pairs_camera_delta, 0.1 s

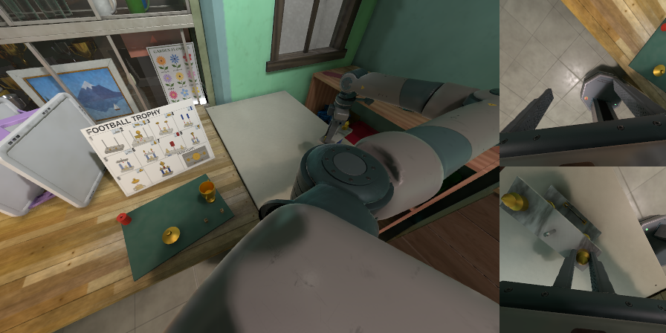R 369 -135 787, 0 64 76, -32 73 -61, 26. L -503 332 126, 0 65 76, 23 -74 63, 128. Base. Head -55 50. Camera 707, 0 -65 -76

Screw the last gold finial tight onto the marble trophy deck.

R: position x=+1 y=+3 z=+3 rotation rx=-0.1 ry=+1.5 rz=+1.8 grip=-26 | L: position x=+0 y=-1 z=+0 | base forward=+0 left=+0 turn_left=+0.0
